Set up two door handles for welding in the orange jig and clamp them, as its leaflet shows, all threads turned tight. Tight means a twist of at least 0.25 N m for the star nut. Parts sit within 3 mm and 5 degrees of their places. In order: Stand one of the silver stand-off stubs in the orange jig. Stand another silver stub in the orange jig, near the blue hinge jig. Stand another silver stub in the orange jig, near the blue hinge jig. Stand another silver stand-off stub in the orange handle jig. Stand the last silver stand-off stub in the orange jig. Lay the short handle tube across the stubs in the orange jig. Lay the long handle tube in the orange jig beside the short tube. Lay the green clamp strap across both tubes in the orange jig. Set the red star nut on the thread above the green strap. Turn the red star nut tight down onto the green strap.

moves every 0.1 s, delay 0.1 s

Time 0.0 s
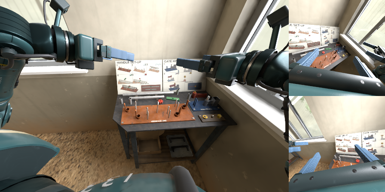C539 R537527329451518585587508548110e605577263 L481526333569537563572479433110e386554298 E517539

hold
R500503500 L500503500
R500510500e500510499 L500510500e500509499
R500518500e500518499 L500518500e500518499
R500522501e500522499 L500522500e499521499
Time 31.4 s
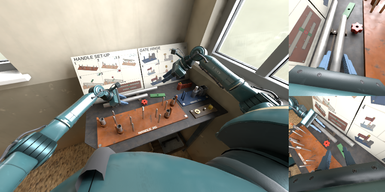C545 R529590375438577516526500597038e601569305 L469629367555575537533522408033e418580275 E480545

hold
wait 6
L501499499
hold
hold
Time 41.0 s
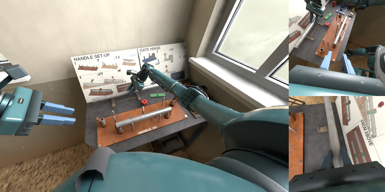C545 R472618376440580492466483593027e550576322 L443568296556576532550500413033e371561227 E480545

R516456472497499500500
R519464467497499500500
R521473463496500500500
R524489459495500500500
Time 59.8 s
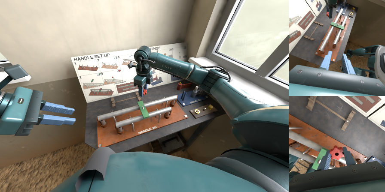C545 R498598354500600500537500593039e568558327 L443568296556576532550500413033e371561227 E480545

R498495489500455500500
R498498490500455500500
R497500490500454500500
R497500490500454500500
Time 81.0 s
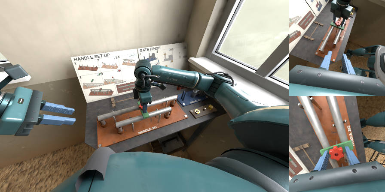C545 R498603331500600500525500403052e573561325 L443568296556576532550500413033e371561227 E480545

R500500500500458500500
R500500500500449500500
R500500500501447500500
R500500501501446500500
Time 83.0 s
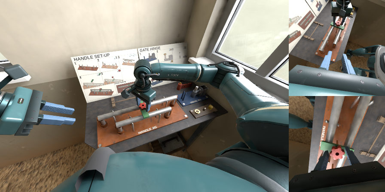C545 R498603332501600500418500558052e574551327 L443567296556576532550500413033e371561227 E480545

R500500500500446500500
R500500500500447500500
R500500500500447500500
R500500500500447500500e500492501
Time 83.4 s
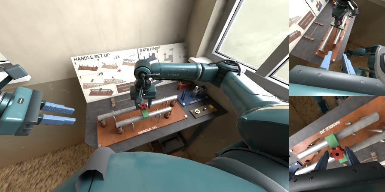C545 R498603331500600500402500480052e574550327 L443567296556576532550500413033e371561227 E480545

R500500500500451500500
R500500500500469500500
hold
hold
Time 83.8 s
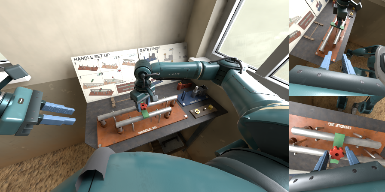C545 R498603331500600500429500430052e574548328 L443568296556576532550500413033e371561227 E480545

R500500500500500500460
R500500500500500500460
R500500500500500500460
R500500500500500500460
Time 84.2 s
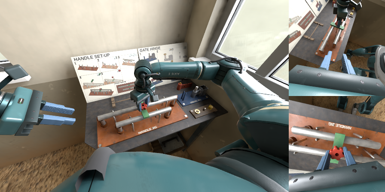C545 R498603331500600500429500430039e574548328 L443568296556576532550500413033e371561227 E480545

hold
hold
R500500500500504500500
R500500500500523500500
R500500500500543500500
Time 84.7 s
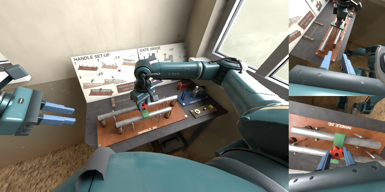C545 R498603331500600500427500431039e574548328 L443568296556576532550500413033e371561227 E480545

R500500500500551500500
R500500501500552500500
R501500501500554500500
R501500501500554500500
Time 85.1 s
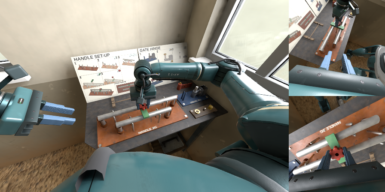C545 R498603331500600500400500495039e574549328 L443568296556576532550500413033e371561227 E480545

R501500501500553500500
R501500500500553500500
R502500500500553500500
R502500500500554500500
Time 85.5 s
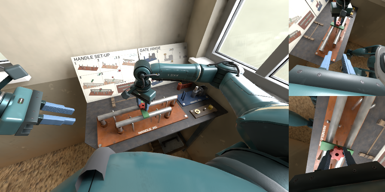C545 R498603331500600500427500569039e573551327 L443568296556576532550500413033e371561227 E480545

R502500500500554500500
R502500500500553501500
R502500500500554501500
R502500499500553500500
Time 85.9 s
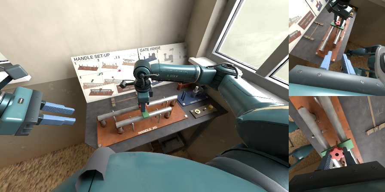C545 R498603332500600500510500600039e573554327 L443568296556576532550500413033e371561227 E480545

R502500499500553500500e502502499
R502500499500554500500
R502500499500554500500
R502500498500553500500
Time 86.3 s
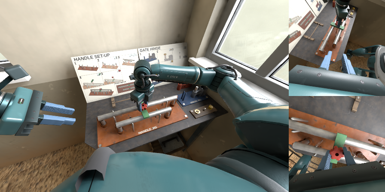C545 R498603332500600500572500569039e573555327 L443568296556576532550500413033e371561227 E480545

R502500498500553500500
R501500498500553500500
R501500498500553500500
R501500498500554501500
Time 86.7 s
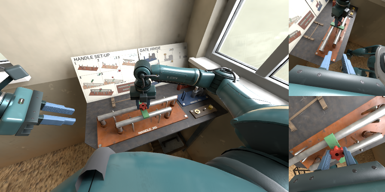C545 R498603332500600500600500497039e573558326 L443568296556576532550500413033e371561227 E480545

R501500498500553501500
R500500498500553501500
R500500498500553501500
R500500499500550501500e500503499
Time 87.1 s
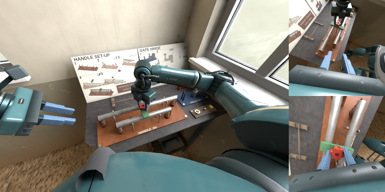C545 R498603332500600500559500419039e572561325 L443568296556576532550500413033e371561227 E480545

R500500499500531501500
hold
hold
R500500499500500500500
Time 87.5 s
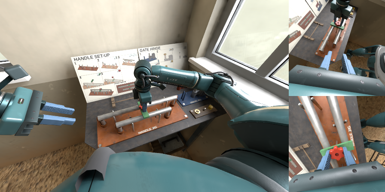C545 R498603332500600500525500403039e572561325 L443568296556576532550500413033e371561227 E480545

hold
hold
R500500499500500500513
hold
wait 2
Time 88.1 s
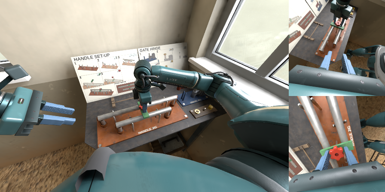C545 R498603331500600500524500403052e572561325 L443568296556576532550500413033e371561227 E480545

R500500500500496501500
R500500500500477501500
R500500500500458500500
R500500501501449499500
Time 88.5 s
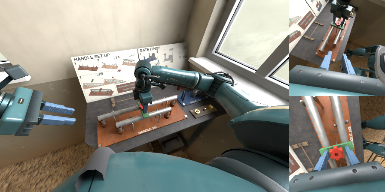C545 R498603331499600500546500411052e573561325 L443568296556576532550500413033e371561227 E480545

R500500501501447500500
R500500500500446500500
R500500500500446500500
R500500500500447500500
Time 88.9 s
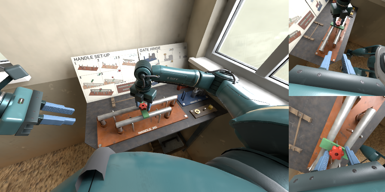C545 R498603331500600500593500462052e573559326 L443568296556576532550500413033e371561227 E480545

R500500500500447500500
R500500500500447500500
R500499500500447500500
R500500500500447500500
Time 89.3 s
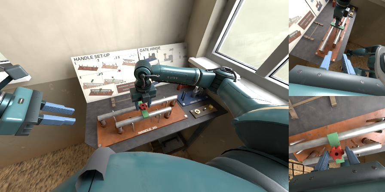C545 R498603332500600500587500549052e573556326 L443568296556576532550500413033e371561227 E480545

R500500500500446500500
R500500500500447500500e500491502
R500500500500446500500
R500500500500447500500
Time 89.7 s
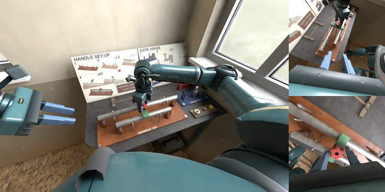C545 R498603332500600500534500594052e573554327 L443568296556576532550500413033e371561227 E480545

R500500500500447500500
R500500500500447500500
R500500500500447500500
R500500500500447500500
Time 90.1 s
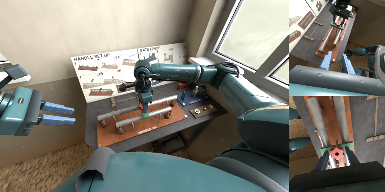C545 R498603332500600500456500590052e574552327 L443567296556576532550500413033e371561227 E480545

R500500500500447500500
R500500500500446500500
R500500500500447500500
R500500500500447500500
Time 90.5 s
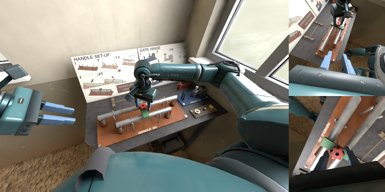C545 R498603332500600500405500530052e574550327 L443567296556576532550500413033e371561227 E480545

R500500500500447500500
R500499500500446500500
R500500500500450500500e500492501
R500500500500469500500
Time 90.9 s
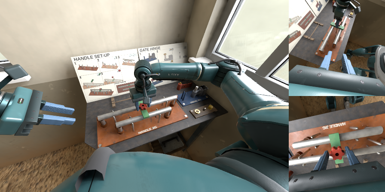C545 R498603332500600500412500452052e574549328 L443567296556576532550500413033e371561227 E480545

R500500500500489500500
hold
R500500500500500500460
R500500500500500500460
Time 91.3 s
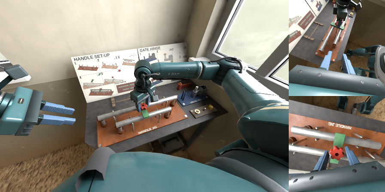C545 R498603331500600500429500430052e574547328 L443568296556576532550500413033e371561227 E480545

R500500500500501500460
R500500500500501500460
R500500500500500500490
R500500500500500500490
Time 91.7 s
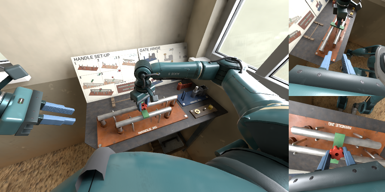C545 R498603332500600500428500430039e574547328 L443568296556576532550500413033e371561227 E480545

R500500500500504500490
R500500500500522500500
R500500500500542500500
R500500500500552500500
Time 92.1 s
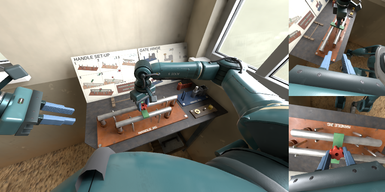C545 R498603332500600500419500441039e574548328 L443568296556576532550500413033e371561227 E480545

R501500500500554500500
R501500500500554500500
R501500500500554500500
R501500500500554500500
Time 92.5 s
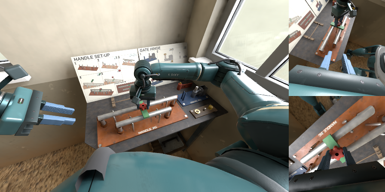C545 R498603331500600500401500516039e574550328 L443568296556576532550500413033e371561227 E480545

R501500500500554500500
R501500500500554500500
R502500500500554500500
R502500500500553500500
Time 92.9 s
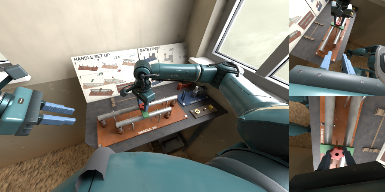C545 R498603331501600500444500583039e573552327 L443568296556576532550500413033e371561227 E480545

R502500500500554501500
R502500500500554501500
R502500499500554500500
R502500499500554500500
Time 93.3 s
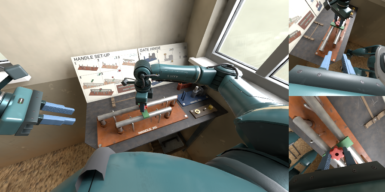C545 R498603332500600500521500598039e573554327 L443568296556576532550500413033e371561227 E480545

R502500499500553500500
R502500499500553500500
R502500499500554500500e501503499
R501500499500554500500
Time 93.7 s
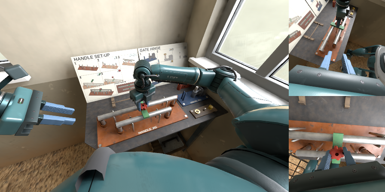C545 R498603332500600500585500552039e573556326 L443568296556576532550500413033e371561227 E480545

R501500499500553500500
R501500499500554500500
R501500498500555501500
R501501499500554501500
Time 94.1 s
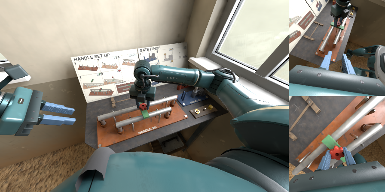C545 R498603332500600500597500475039e573558326 L443568296556576532550500413033e371561227 E480545

R501500499500551501500
R500500499499533500500
R500500499499514500500
hold
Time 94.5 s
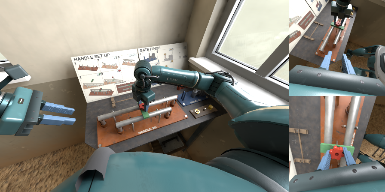C545 R498603332500600500562500421039e572561325 L443568296556576532550500413033e371561227 E480545

R501500499500504500500
hold
hold
R501500500500502500517
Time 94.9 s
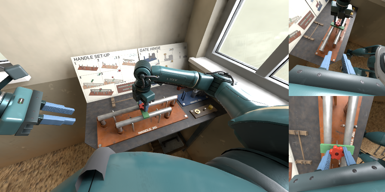C545 R498603331500600500560500420039e573561325 L443568296556576532550500413033e371561227 E480545

hold
R500500500500502500500
hold
hold
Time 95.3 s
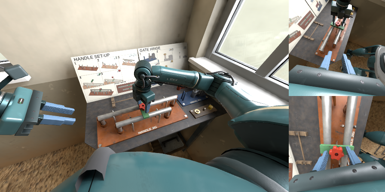C545 R498603332500600500559500419056e573561325 L443568296556576532550500413033e371561227 E480545

hold
R501490500
R502480500500499500500e499486504
R506475502501496499500e504478505
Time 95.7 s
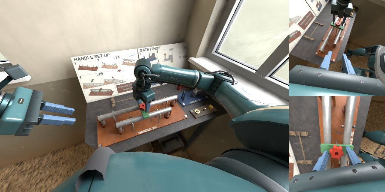C545 R498600332500600500559500419056e573560325 L443568296556576532550500413033e371561227 E480545

R513477504501493498500e510474503
R521480507502489497500e516471500
R526483509503486497500e521477496
R528484510504484496500e521484494
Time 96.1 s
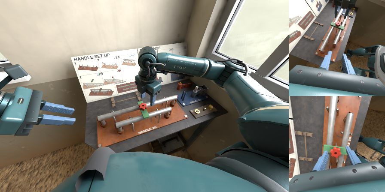C545 R507590335504600504571500429056e579547326 L443568296556576532550500413033e371561227 E480545

R529484510504483496500
R529484510505484496500
R529484510505484497500
R528485510505484497500
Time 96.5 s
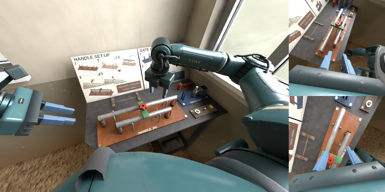C545 R519583339507599512586500449056e589543322 L443568296556576532550500413033e371561227 E480545

R526486510505485497500
R519489507503489498500
R513493505502493499500
R507496503
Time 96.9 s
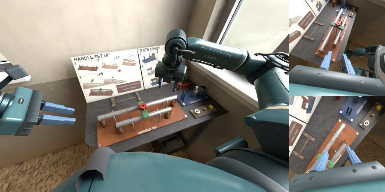C545 R528578342507598519594500465056e597540317 L443568296556576532550500413033e371561227 E480545

R502499501501499500500
hold
hold
hold
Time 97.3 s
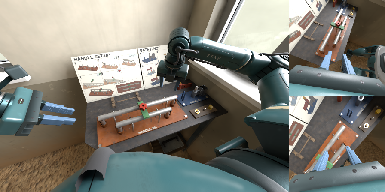C545 R529578343507598520594500466056e598540317 L443568296556576532550500413033e371561227 E480545

hold
hold
hold
hold
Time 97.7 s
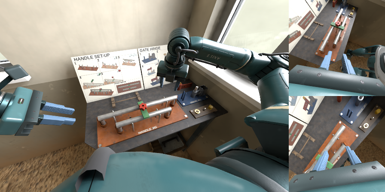C545 R529578343507598520594500466056e598540317 L443568296556576532550500413033e371561227 E480545

hold
hold
hold
hold
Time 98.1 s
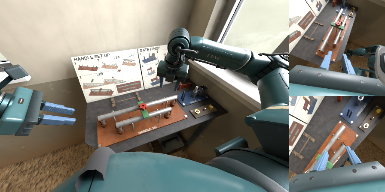C545 R529578343507598520594500466056e598540317 L443568296556576532550500413033e371561227 E480545

done
